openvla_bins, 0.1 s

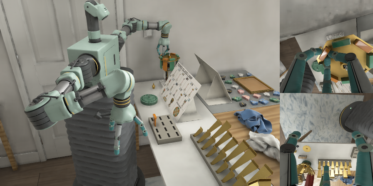R -59 168 927, 3 87 49, 28 -47 83, 142, tips 0 -82 147, 71 41 147, -71 41 147. L 187 -318 1991, -5 84 54, 89 -20 40, 14, tips 0 13 144, 20 -11 147, -9 -2 143. Base. Camera 969, -3 -87 -49

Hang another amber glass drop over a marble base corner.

128 128 128 128 128 128 255 128 128 128 128 128 128 128 128 128 128 128 128 128 128 128 42 128 130 129 129 127 128 125 126 129 128 128 128
